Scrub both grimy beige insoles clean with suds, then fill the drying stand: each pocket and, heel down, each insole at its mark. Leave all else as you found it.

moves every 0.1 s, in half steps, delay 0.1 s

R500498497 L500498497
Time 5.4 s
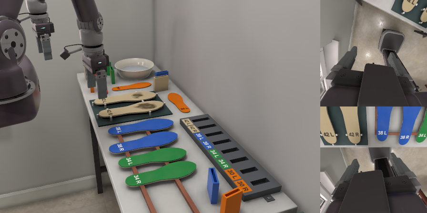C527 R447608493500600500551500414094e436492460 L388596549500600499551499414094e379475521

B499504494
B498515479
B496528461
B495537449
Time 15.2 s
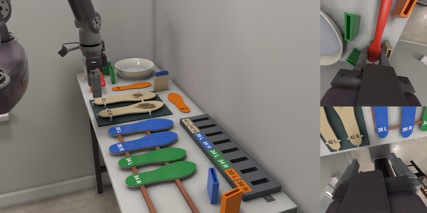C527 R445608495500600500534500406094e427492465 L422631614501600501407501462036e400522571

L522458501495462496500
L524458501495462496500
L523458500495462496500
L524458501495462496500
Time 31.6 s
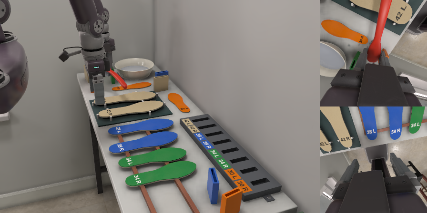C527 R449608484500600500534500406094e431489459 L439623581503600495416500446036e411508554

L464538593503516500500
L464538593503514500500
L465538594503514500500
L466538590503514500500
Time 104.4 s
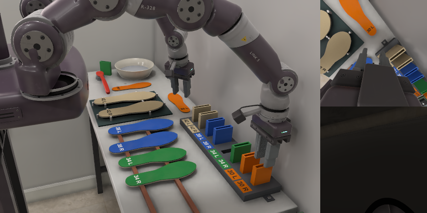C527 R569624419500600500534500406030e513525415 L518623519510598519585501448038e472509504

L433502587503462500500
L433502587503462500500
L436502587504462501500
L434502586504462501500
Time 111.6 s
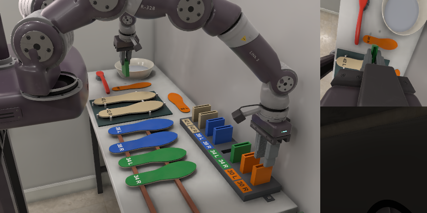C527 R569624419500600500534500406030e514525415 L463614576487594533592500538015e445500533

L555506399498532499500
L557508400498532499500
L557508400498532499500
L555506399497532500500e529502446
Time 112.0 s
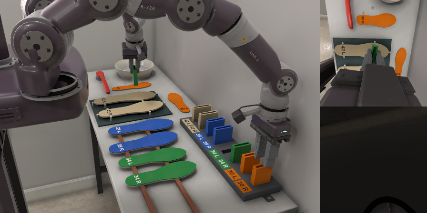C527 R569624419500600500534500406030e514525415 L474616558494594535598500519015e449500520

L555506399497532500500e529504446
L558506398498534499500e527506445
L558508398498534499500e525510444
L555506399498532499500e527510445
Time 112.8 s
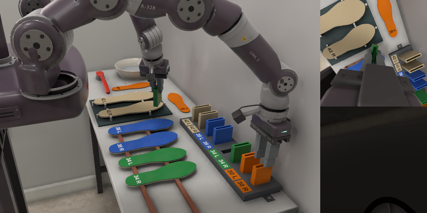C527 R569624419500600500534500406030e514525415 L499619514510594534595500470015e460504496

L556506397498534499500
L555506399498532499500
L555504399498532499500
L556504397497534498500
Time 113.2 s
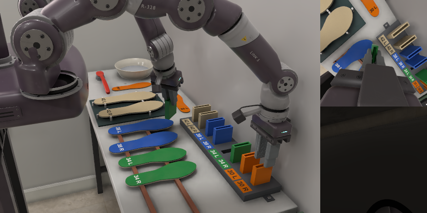C527 R569624419500600500534500406030e514525415 L510620495516594531587501451015e465507484

L553506397498534499500
L553506397498532499500
L555504399498532499500
L557504400498534499500
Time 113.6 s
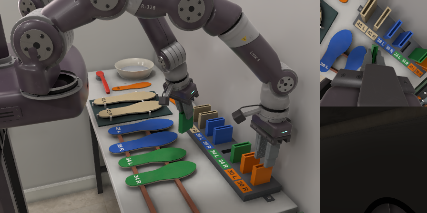C527 R569624419500600500534500406030e514525415 L523622472524594525572500431015e469513474

L565506409498536499500
L574508426498536499500
L588510467498536499500
L596512506498534499500
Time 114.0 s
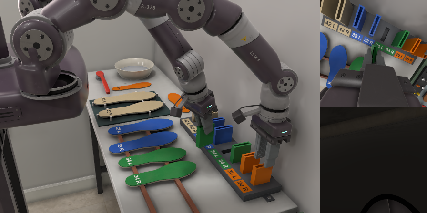C527 R569624419501600500534500406030e514525415 L535623455528594519556501417015e474523466

L585510524497526498500
L561506522498520496500
L531502512500512497500
L509498504
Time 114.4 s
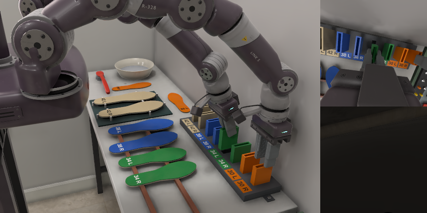C527 R569624419500600500534500406030e514524415 L553626455531594512537499407015e481534470

hold
hold
hold
hold
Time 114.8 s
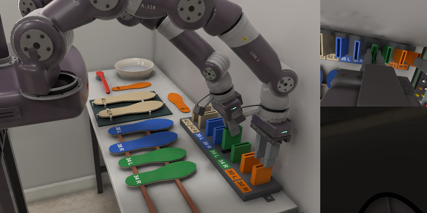C527 R569624419500600500534500406030e514524415 L556626456533594511533499406015e482535471

L496498502
L496498505
hold
hold
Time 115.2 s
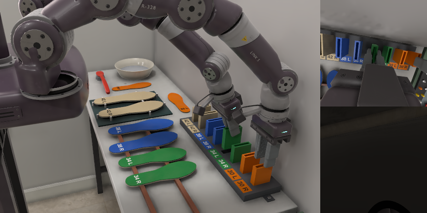C527 R569624419500600500534500406030e514524415 L556626456532594511533499406015e482535471

L497498500
hold
L497500500
L497504500503498500500
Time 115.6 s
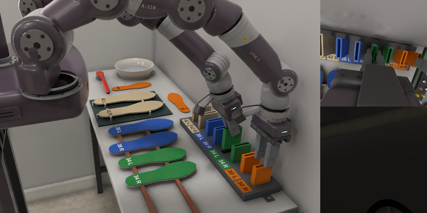C527 R569624419500600500534500406030e514524415 L556627456532594511533499406015e482536471

L497508500
L497510500
L497508500
L496510502
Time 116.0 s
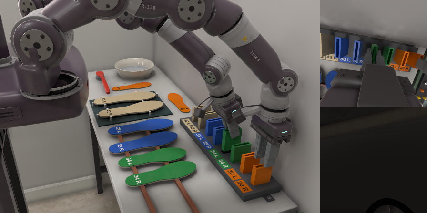C527 R569624419500600500534500406030e514524415 L556628456532594512534501406015e482538470

L497512500
L497514500
L497514500
L497512500
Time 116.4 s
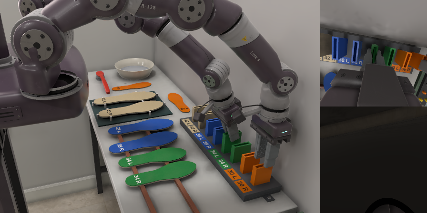C527 R569624419500600500534500406030e514524415 L556632456532594512534501406015e482541470

L497506500
L496502502
hold
hold
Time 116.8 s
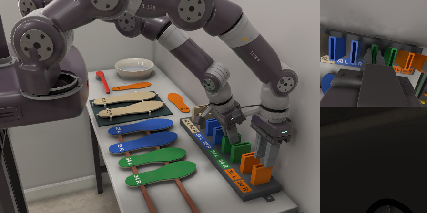C527 R569624419500600500534500406030e514524415 L556634456532594512534501406015e482543470

L496500502500500500515
hold
L499498502
L499496502
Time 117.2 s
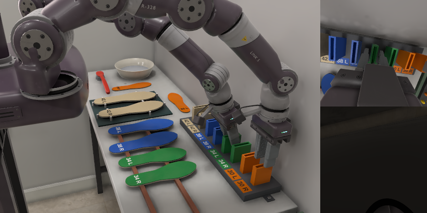C527 R569624419500600500534500406030e514525415 L556634456532594512534501406030e482543470

hold
hold
hold
hold
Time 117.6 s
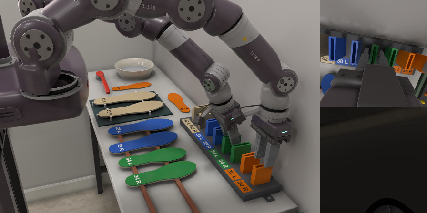C527 R569624419500600500534500406030e514524415 L556634456532594512534501406030e482543470

L497472500500502500500
L496446502500506500529
L490436513499518504500
L484444531500528507500
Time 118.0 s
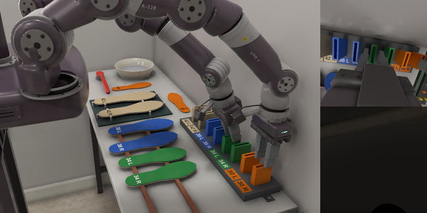C527 R569624419500600500534500406030e514524415 L556629456533594512532500405045e482538471

L476462555501534508500
L470480572501536508500
L466490580500538510500
L466490580500538510500
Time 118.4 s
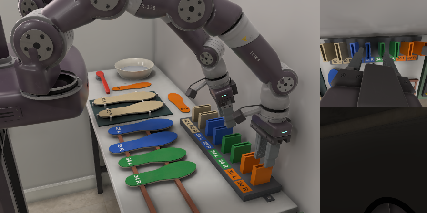C527 R569624419500600500534500406030e514525415 L552620466530595504510502400059e481523478

L466490580503536510500
L465492582503536510500
L464492580503536510500
L465492579501536508500
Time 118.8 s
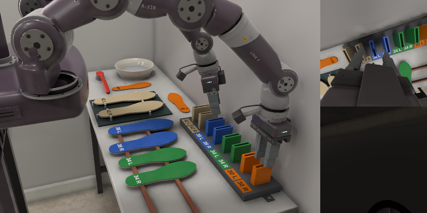C527 R569624419500600500534500406030e514525415 L545619482524597498482502402059e480515490

L465498579501538508500
L466506580503538510500
L469520577506536509500
L470532572507536508500
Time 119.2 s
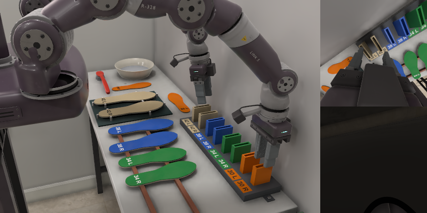C527 R569624419500600500534500406030e514525415 L538619499516598493457500410059e479513501

L470540572505538506500
L470540572505538506500
L470540572507536508500
L470538572508536506500
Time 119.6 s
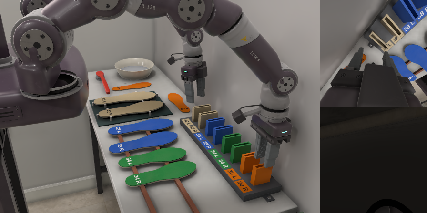C527 R569624419500600500534500406030e514524415 L533626512510599492436500423059e480518511

L470540572508536503500
L470540572508536503500
L470540572509536504500
L474538571509534504500
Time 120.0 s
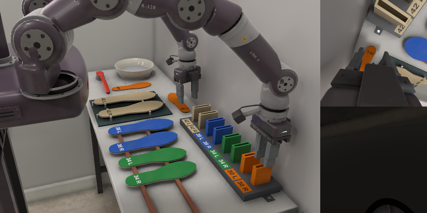C527 R569624419500600500534500406030e514524415 L526635529503600495416500445059e480525519

L478530559508528503500
L483522542506522502500
L490510523
hold
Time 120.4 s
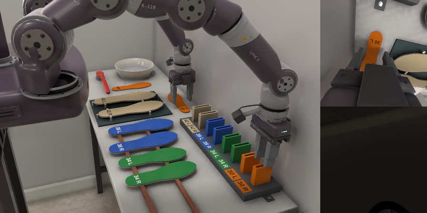C527 R569624419500600500534500406030e514524415 L522642542500600499407500464059e479531526

hold
hold
hold
hold
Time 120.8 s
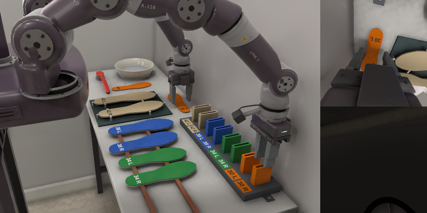C527 R569624419500600500534500406030e514524415 L521643543500600500406500465059e479532526

L498498499
hold
hold
L498498499
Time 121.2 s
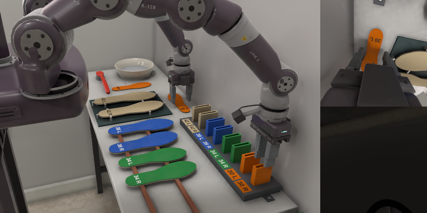C527 R569624419500600500534500406030e514524415 L521643543500600500406500465059e479532526

hold
L498500499500502500500
L500508500
L502518501
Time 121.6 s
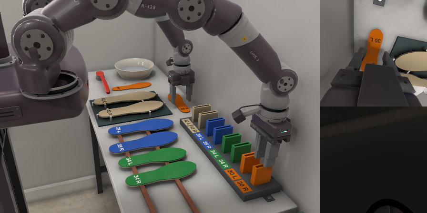C527 R569624419500600500534500406030e514524415 L521643542500600500406500466059e479532526

L502524501
L498522499
L497512500
L497502500
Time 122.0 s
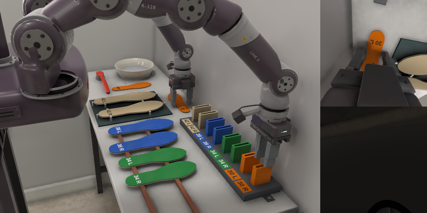C527 R569624419500600500534500406030e514524415 L522648542500600500406500466059e480537526

hold
L498498499500500500478
hold
hold
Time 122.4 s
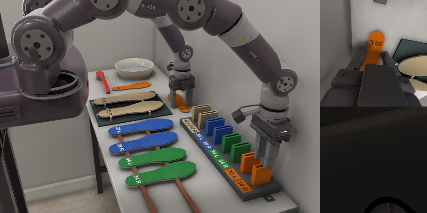C527 R569624419500600500534500406030e514524415 L522648543500600500406500466047e480537526

hold
hold
L497500500500500500495
hold
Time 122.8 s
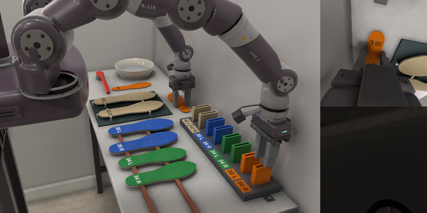C527 R569624419500600500534500406030e514524415 L522648543500600500406500466041e480537526

hold
R484484521507498500504 L494476498500496500500
R468466541516498502500 L489458494502490501500
R451448561525496504500 L484460488505478504500
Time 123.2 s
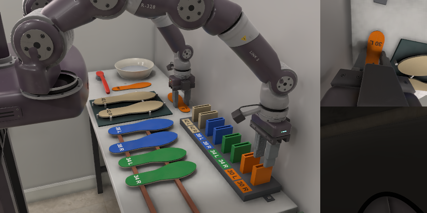C527 R568623420500600502535502406034e513523415 L522647542500600500406500465041e480536526

R441440573530494503500 L478478483506468505500
R438436578533494503500 L475486481508462506500
R436436580534494506500 L473488479508462506500
R438434581535492507500 L474488478508462506500
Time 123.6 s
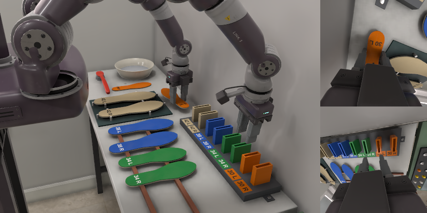C527 R557611435498598521538520410034e506510416 L518641539496600504416499446041e479529523

R438432581535492507500 L474490478507462508500
R436432580534494506500 L473490479507462508500
R435434579534494506500 L475490481508462506500
R436432580535492507500 L473488477507460508500
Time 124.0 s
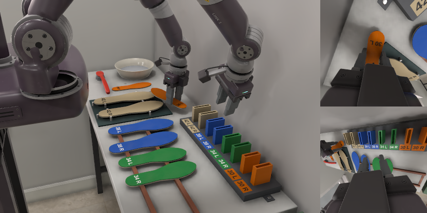C527 R544598451493590544541542419034e498499418 L513639535490599508434499425041e479525519

R439434577534492506500 L473488477504460508500
R449444564529494505500 L474488478503462510500
R462458546522496504500 L473490477503462510500
R478476526513498503500 L473490477503462510500
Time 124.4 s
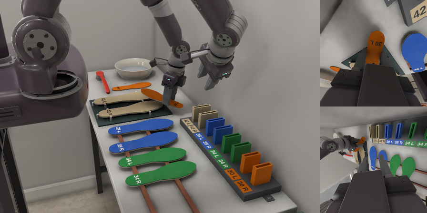C527 R532585466488578562543560432034e490493420 L507637530481598508458499409041e479523516

L473490477501462508500
L474488475500462510500
L472488474501462511500
L474490475501462511500
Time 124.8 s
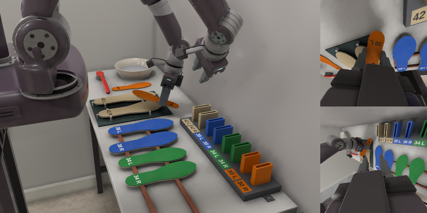C527 R530582470487574566543564436034e489492420 L502635525473596503485499401041e479522515

L474490475500462510500
L474488475498462509500
L474488475498462509500
L472488474496462509500
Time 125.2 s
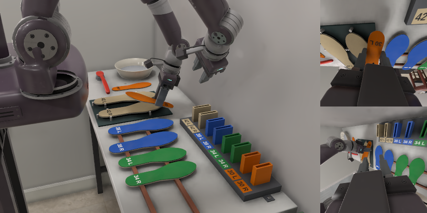C527 R530582470487574566542564436034e489492420 L497633520467594495513499401041e479521514

R497498500 L475488473496462509500
L475488473496462509500
L475488473494462511500
L475488473493460510500
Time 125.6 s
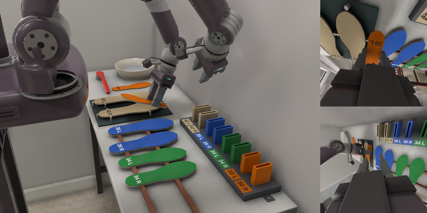C527 R530582470487574566542564436034e489492420 L492631514463591483540499408041e477519515

L477490475494460508500
L482488474494462508500
L489486474494462508500
L504486478492462507500
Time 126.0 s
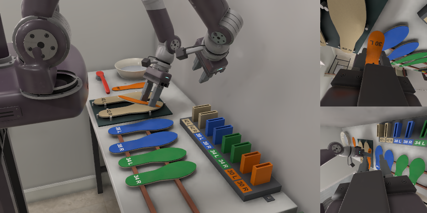C527 R530582470487574566542564436034e489492420 L488629509464589470562499422041e476517517

L519486482491462506500
L528484483491462506500
L528484483490462503500
L528484483490462503500
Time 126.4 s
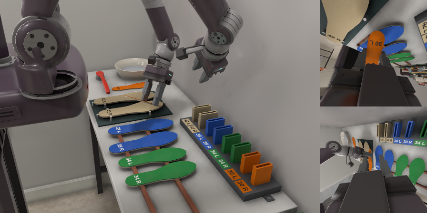C527 R530582470487574566542564436034e489492420 L490626504470585456582499442041e475517520

L528484483489462504500
L531482483489462504500
L532484484490462503500
L532484484490462503500
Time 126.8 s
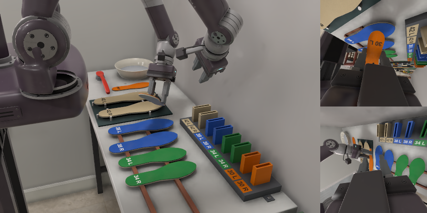C527 R530582470487574566542564436034e489492420 L498623501483580442596499471041e474516522

L529484485490460503500
L531482486490460500500
L533482487490462497500
L533484487491462496500
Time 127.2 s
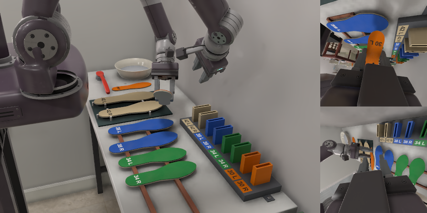C527 R530582470487574566542564436034e489492420 L505620498500576435600500499041e473515524

L531484486491462496500
L533482487490462497500
L533482487490462497500
L533484487490462497500
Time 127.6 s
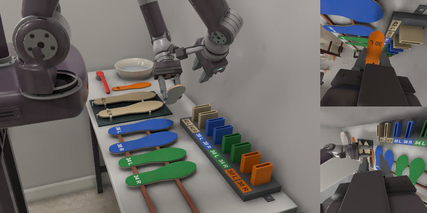C527 R530582470487574566542564436034e489492420 L512616495520571432596499527041e471513523

L531484489490462497500
L526486492492468497500
L518488496494478498500
L508492496497488498500
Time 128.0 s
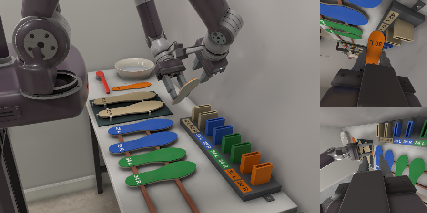C527 R530582470487574566542564436034e489492420 L519613493539566436586500551041e469512521

L501496498
hold
hold
B499499500
